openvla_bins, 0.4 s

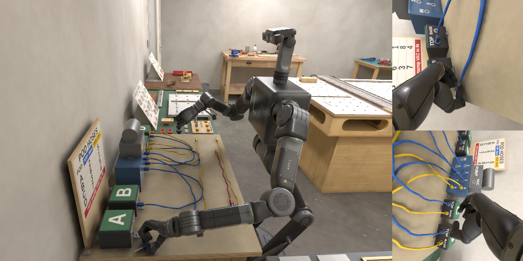R -97 -27 1485, -66 50 57, -43 38 -82, 13, tips 17 28 106, 17 67 107, 7 44 74, -10 40 66, -22 39 59. L -186 418 910, -63 78 -3, 52 39 -76, 13, tips 17 -28 106, 17 -67 108, 6 -43 74, -10 -40 66, -21 -39 60. Base. Camera 784, 5 -90 -43

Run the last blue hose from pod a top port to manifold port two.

128 128 128 128 128 128 34 128 128 128 128 128 128 128 128 128 128 128 128 128 128 128 128 131 129 128 128 128 30 128 126 128 128 130 128 128 128 128 128 128 128 128 128 128 128 128 128
